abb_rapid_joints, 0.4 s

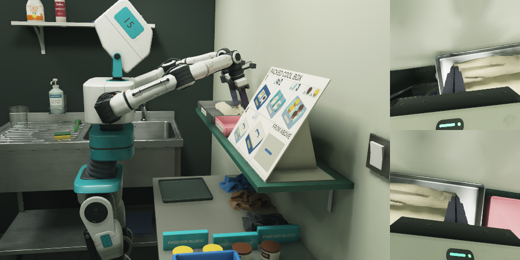R joints 115 5 -102 44 -78 86 -142, 659 -79 354, 33 0 -94, 0 -100 0, 2. L joints 112 15 -95 44 -84 91 -151, 664 169 355, 28 0 -96, 0 -100 0, 1. Torso joints 401. Base. Camera 178 -1683 673, 14 96 -24, 99 -14 1
T_ROB_R: MoveAbsJ [114.7,5.0,-101.7,44.1,-78.3,86.0,-141.6], vmax, fine, tool0;
T_ROB_R: g_MoveTo 1.7;
T_ROB_L: MoveAbsJ [111.9,14.7,-94.9,44.3,-83.6,91.2,-150.6], vmax, fine, tool0;
T_ROB_L: g_MoveTo 1.3;
Set_torso [401.2];
Set_base [0.0,0.0,0.0];

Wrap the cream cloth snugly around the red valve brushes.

T_ROB_R: MoveAbsJ [118.3,5.8,-103.0,45.8,-74.8,88.2,-141.3], vmax, fine, tool0;
T_ROB_R: g_MoveTo 0.0;
T_ROB_L: MoveAbsJ [115.0,16.3,-94.2,47.7,-82.9,94.3,-148.9], vmax, fine, tool0;
T_ROB_L: g_MoveTo 0.2;
Set_base [-0.1,0.0,0.0];
